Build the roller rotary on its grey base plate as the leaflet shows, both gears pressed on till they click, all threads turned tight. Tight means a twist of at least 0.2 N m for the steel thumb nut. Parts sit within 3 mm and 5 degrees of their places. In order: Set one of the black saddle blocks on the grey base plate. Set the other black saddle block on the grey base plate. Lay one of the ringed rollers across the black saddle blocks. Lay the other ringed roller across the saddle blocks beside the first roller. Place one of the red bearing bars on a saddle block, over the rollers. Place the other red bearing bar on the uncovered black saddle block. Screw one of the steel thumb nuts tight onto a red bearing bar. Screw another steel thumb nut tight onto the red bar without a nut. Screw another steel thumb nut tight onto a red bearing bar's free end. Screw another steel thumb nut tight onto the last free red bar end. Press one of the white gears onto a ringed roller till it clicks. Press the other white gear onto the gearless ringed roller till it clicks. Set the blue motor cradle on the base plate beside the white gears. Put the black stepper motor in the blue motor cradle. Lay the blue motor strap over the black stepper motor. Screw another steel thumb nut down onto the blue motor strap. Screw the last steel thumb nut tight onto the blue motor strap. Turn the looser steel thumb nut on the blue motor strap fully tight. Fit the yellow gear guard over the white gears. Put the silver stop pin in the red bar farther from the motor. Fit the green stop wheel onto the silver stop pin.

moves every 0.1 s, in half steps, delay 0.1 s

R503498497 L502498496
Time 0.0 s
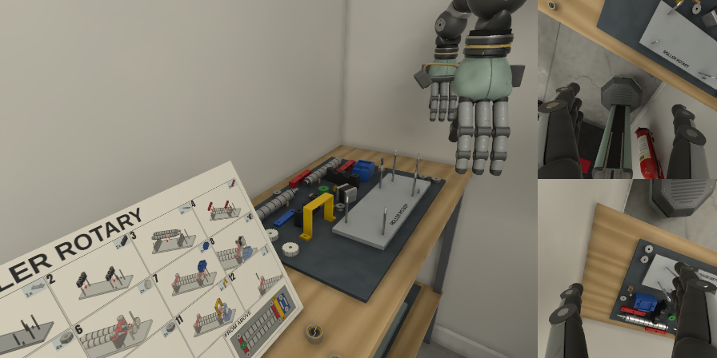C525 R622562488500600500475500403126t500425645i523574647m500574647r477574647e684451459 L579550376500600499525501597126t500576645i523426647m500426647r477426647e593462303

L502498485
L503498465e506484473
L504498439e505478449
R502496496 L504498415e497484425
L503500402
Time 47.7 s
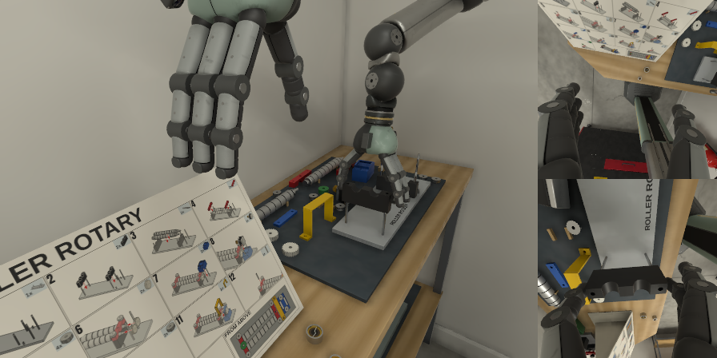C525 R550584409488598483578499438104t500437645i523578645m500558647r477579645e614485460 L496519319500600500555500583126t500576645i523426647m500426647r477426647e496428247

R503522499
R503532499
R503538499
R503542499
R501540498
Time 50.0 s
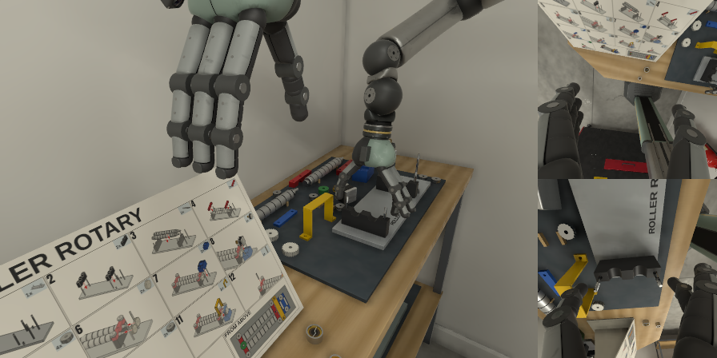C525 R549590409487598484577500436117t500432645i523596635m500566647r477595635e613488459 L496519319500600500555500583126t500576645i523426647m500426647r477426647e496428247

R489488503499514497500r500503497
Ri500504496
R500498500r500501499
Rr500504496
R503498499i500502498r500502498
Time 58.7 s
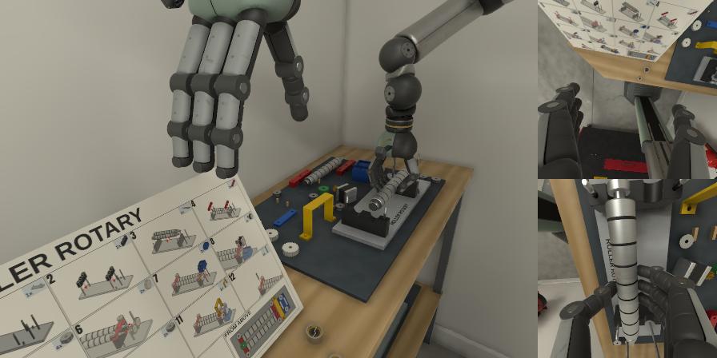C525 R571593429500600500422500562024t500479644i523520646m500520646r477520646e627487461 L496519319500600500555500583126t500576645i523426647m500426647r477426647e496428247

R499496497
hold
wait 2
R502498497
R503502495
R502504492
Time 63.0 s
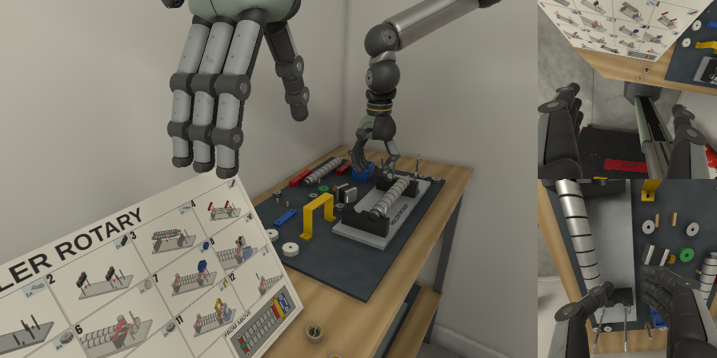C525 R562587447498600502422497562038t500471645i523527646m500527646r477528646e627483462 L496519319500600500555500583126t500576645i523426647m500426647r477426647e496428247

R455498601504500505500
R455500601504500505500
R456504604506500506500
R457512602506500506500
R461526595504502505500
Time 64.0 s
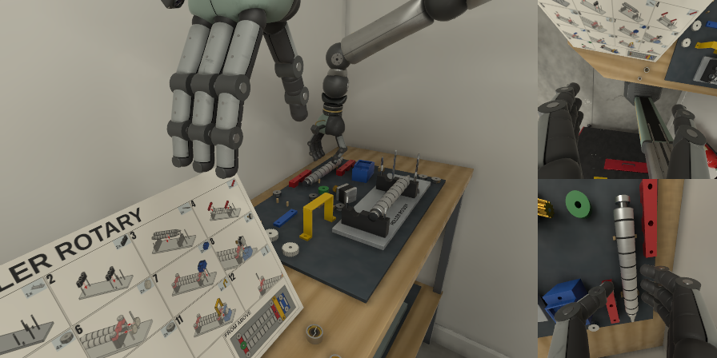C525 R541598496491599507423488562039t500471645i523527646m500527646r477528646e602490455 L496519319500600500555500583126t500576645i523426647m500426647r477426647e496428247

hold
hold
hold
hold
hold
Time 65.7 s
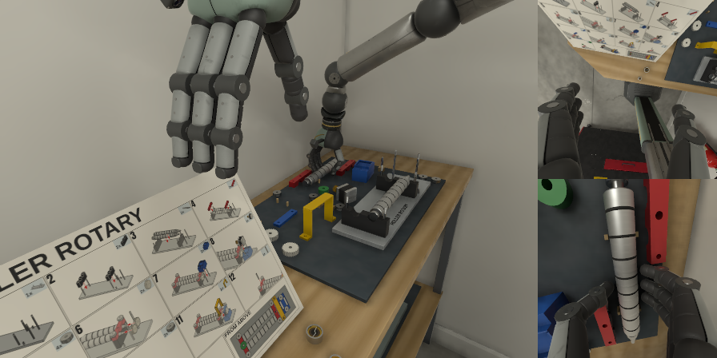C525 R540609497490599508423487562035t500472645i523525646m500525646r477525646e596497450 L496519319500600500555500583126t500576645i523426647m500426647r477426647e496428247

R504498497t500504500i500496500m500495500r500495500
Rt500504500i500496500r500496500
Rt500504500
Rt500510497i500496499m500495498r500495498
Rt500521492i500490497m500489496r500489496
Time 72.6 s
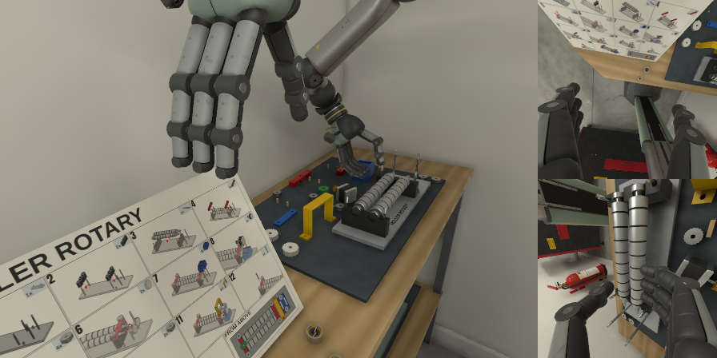C525 R561584442550576458438565543037t500471644i523527647m500526647r477526647e574478440 L496519318500600500555500583126t500576645i523426647m500426647r477426647e496428247

Rt500493503i500510502m500507502r500511502
Rt500478505i500531503m500522504r500531503
Rt500463503i500561491m500537502r500561491
Rt500463499i500557486m500539498r500557486
Rt500470496i500540485m500528496r500540485
Ri500518490r500518490
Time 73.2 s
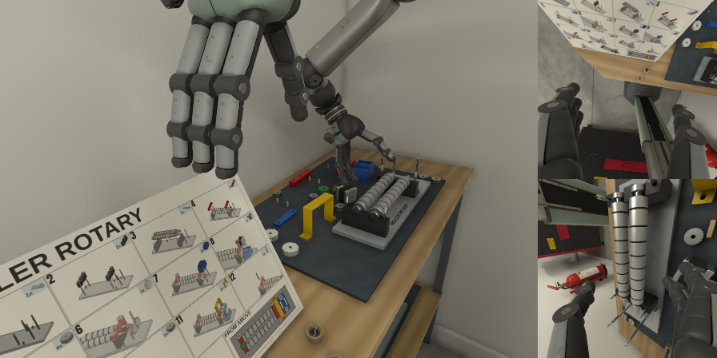C525 R561584442550576458438565543117t500434648i523590638m500569648r477590638e574478440 L496519318500600500555500583126t500576645i523426647m500426647r477426647e496428247

Ri500509494r500510493
Ri500508493r500508493
R503498502499498502500t500499499m500499500
R503494520498492508500t500503499i500505496m500495500
R503490540496484516500
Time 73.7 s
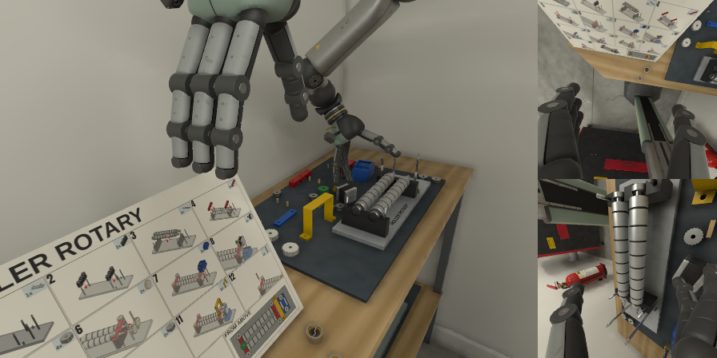C525 R560584444549577459435564541126t500427646i523602629m500572647r477602629e574478441 L496519318500600500555500583126t500576645i523426647m500426647r477426647e496428247

R503488568494472527500t500503499
R503488589493458537500t500503501i500499501m500495501
R504492596493450542500t500514504i500495504m500478504r500499502
R503494598494444543500t500501500i500500501m500500499r500501500e538494530
R503496593497442542500t500510502i500498502m500486502r500498502e544502532
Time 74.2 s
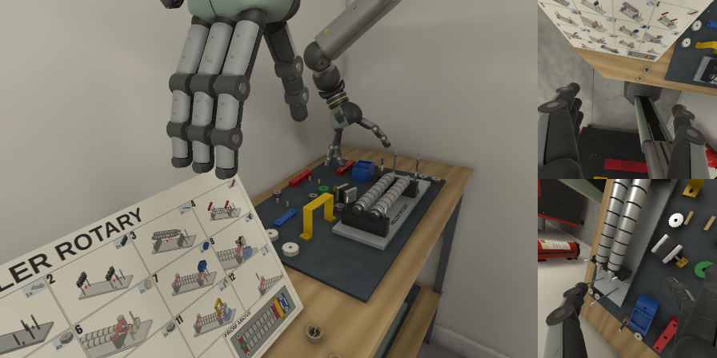C525 R560582467536589470408539506103t500436647i523600631m500557650r477603629e583472448 L496519319500600500555500583126t500576645i523426647m500426647r477426647e496428247

R501498588499442538500t500495498i500502498m500511497r500499500e544502524
R501502588502438538500r500500499e541504525
R501508588505436537500r500502499e542514523
R503524584507436533500e537530516
R504544580510436531500t500499499e531544510
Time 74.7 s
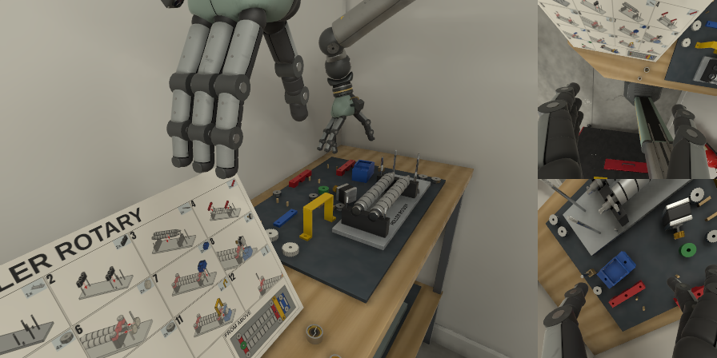C525 R560584489517597485410510458117t500432646i523602629m500566647r477603629e594473454 L496519319500600500555500583126t500576645i523426647m500426647r477426647e496428247

R502566563512440527500e526558503
R502576545512448523500e520564497
R505570528510460515500
R501548514509476509500
R498522503504488505500
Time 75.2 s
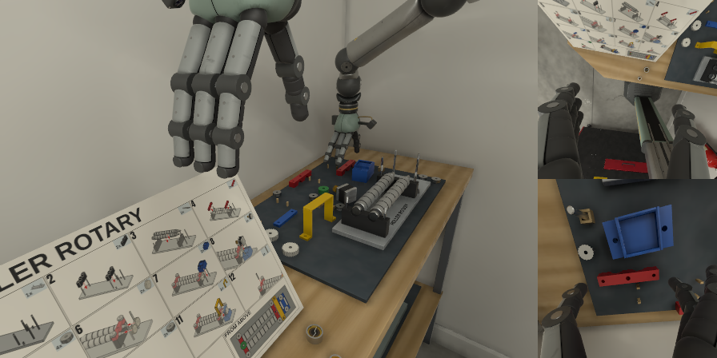C525 R560601503502600498437500422118t500431645i523602629m500567647r477603629e600486455 L496519319500600500555500583126t500576645i523426647m500426647r477426647e496428247

hold
hold
hold
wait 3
R500498496
hold
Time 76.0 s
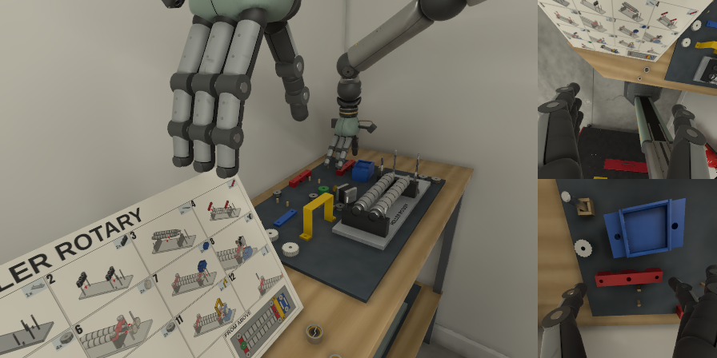C525 R559603504500600499440500420118t500431645i523602629m500567647r477603629e600488455 L496519319500600500555500583126t500576645i523426647m500426647r477426647e496428247

hold
hold
R504510497501500503500
R502524497
R503528495
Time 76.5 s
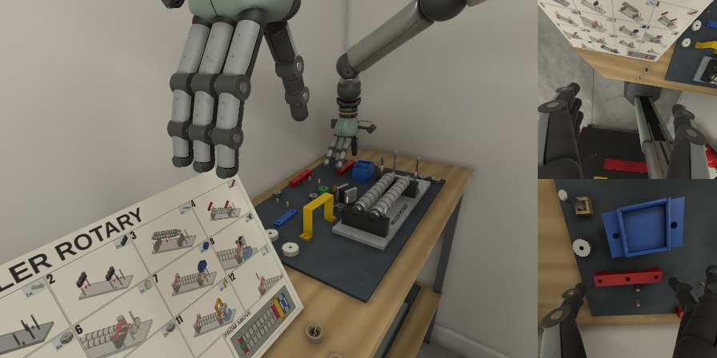C525 R559604504500600500440499420118t500431645i523602629m500567647r477603629e600489454 L496519319500600500555500583126t500576645i523426647m500426647r477426647e496428247

R500522496t500502500m500499500
R502512497t500506500m500496500
Rt500505500
Rm500496500
Rt500502500m500496500
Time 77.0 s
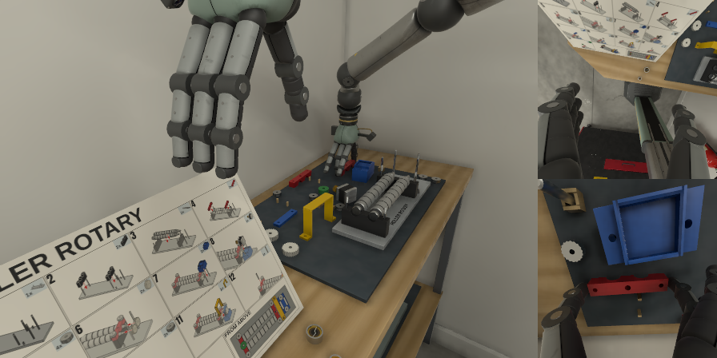C525 R559609504499600500440499420110t500436645i523602629m500563647r477603629e598494452 L496519319500600500555500583126t500576645i523426647m500426647r477426647e496428247

Rm500496500
Rt500499500m500499500
Rt500504501i500499501m500492501r500498502
Rt500510502i500497503m500484502r500494505
Rt500514502i500494505m500478502
R502496497i500494505m500480502r500494505
R502484497t500516502i500494505m500478501r500494505
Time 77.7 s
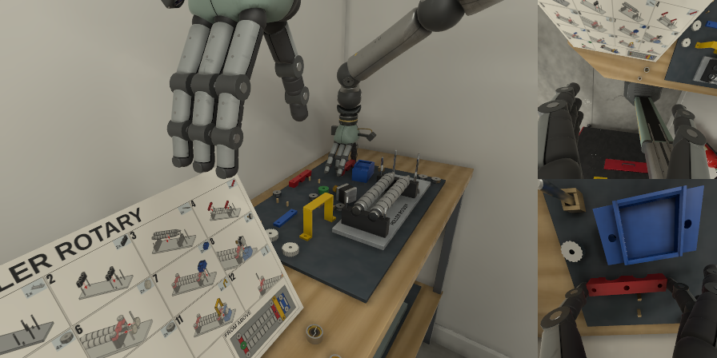C525 R559609504499600500440499420105t500437645i523600631m500559647r477598633e598494452 L496519319500600500555500583126t500576645i523426647m500426647r477426647e496428247

R504468497i500494505r500494505
R505444496500498500500i500493505r500493505
R508426490500492500500i500493504
R516412472500470500500i500493504
R526408453500446500500i500493504r500497501e577428534
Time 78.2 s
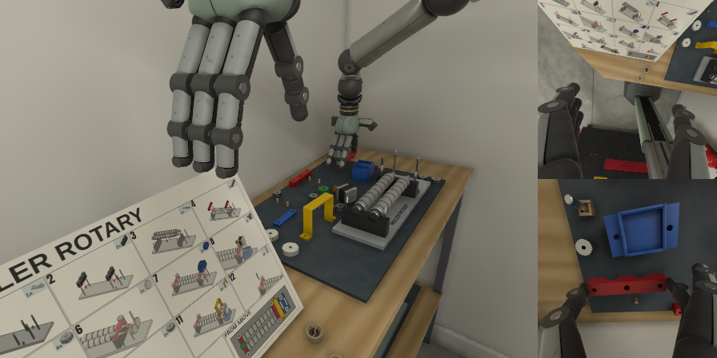C525 R560597502499600500444500417105t500437645i523589639m500559647r477589640e608479459 L496519319500600500555500583126t500576645i523426647m500426647r477426647e496428247

R533422436500434500500i500493504r500497502e578434525
R535444428498434499500i500493504r500496502e563450514
R536466424498434499500i500494503r500495503e559476510
R536480424500432500500r500497501e559490505
R537490422500430500500i500497501r500497501
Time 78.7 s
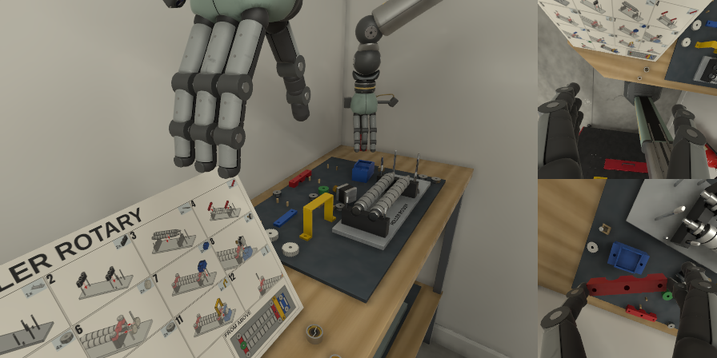C525 R568581485499600500501500400104t500438645i523580644m500560647r477584643e629468464 L496519319500600500555500583126t500576645i523426647m500426647r477426647e496428247

R538496420498432499500e544502499
R540500417498432499500r500496502e545510498
R541500415500432500500
R541506415500438500500
R539512418500446500500
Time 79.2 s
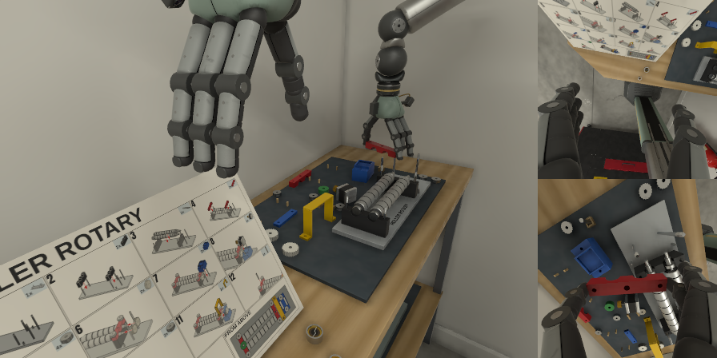C525 R577581465499600500556500417104t500437645i523577645m500559647r477580644e640468463 L496519319500600500555500583126t500576645i523426647m500426647r477426647e496428247

R530518439500464500500e515516497
R518518464498480499500e505518498
R510512483
hold
hold
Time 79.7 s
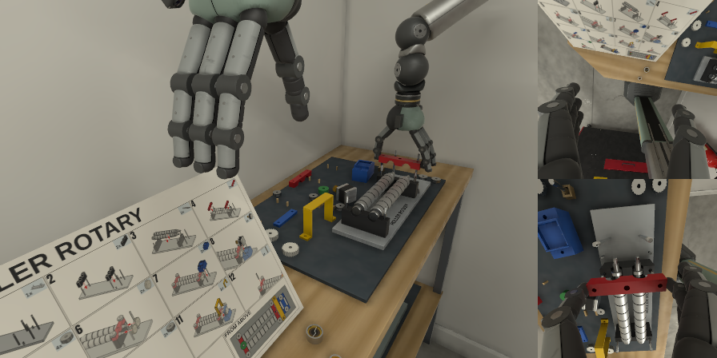C525 R584585452500600499578500437104t500437645i523577645m500559647r477579645e644471463 L496519319500600500555500583126t500576645i523426647m500426647r477426647e496428247

hold
hold
hold
R500498500502500501500
hold
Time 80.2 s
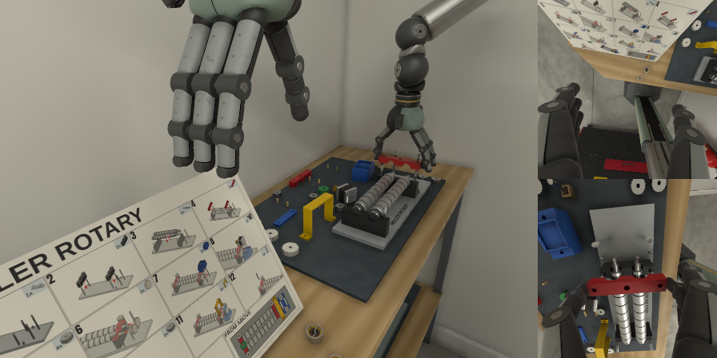C525 R584585452499600499578500437104t500437645i523577645m500559647r477579645e644471463 L496519319500600500555500583126t500576645i523426647m500426647r477426647e496428247

hold
hold
R500502496
R500506496498498499500
R498508495
R498506495
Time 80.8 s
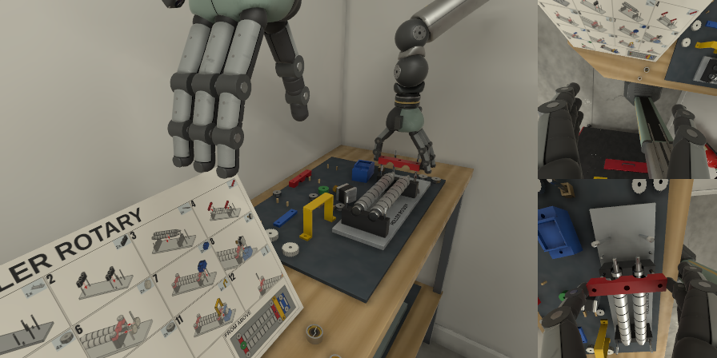C525 R584586452500600499578500438104t500437645i523577645m500559647r477579645e644472463 L496519319500600500555500583126t500576645i523426647m500426647r477426647e496428247

R500506496
R502506497
R504506497
R503506499
R501506498
